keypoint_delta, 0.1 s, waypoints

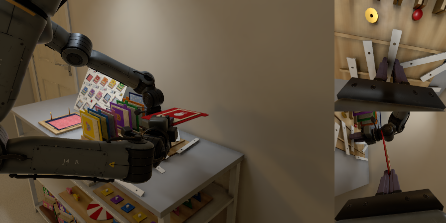R 1 316 775, 25 3 97, -5 -100 5, 5. L -62 529 1049, 0 100 0, 71 0 71, 19. Base. Camera 555, 0 34 94, 100 1 0

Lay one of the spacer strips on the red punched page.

R499499500501494500501504500 L500485500497500496503500503
